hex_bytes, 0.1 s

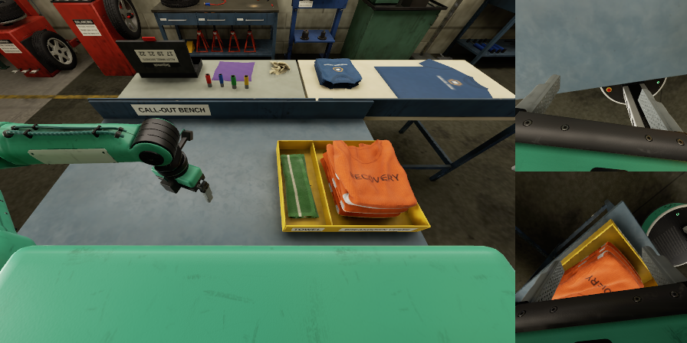R 655 364 206, -1 100 0, -50 0 -86, 110. L -198 456 236, -1 100 0, 94 0 -34, 110. Base. Head 0 56. Camera 1496, 0 83 56, 100 0 0

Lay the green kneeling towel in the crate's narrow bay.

done
